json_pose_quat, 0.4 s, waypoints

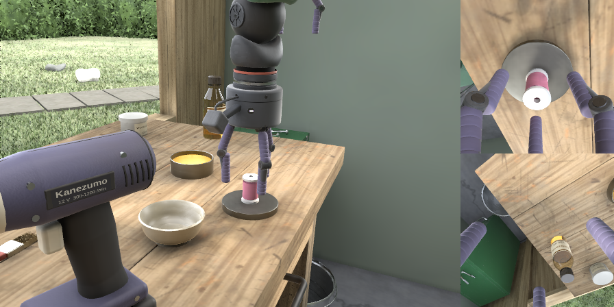R 640 -191 1059, 0 0 -100, 0 100 0, 102. L 600 100 850, 0 0 -100, 97 25 0, 66. Camera 396 662 1098, 37 -87 -33, -92 -40 3
{"right": {"position": [0.640, -0.191, 1.059], "rotation": [0.001, 0.000, -1.000, 0.000], "gripper": 0.102}, "left": {"position": [0.600, 0.100, 0.850], "rotation": [0.000, 0.611, 0.792, -0.002], "gripper": 0.066}}

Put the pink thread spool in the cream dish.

{"left": {"position": [0.600, 0.100, 0.842], "gripper": 0.026}}
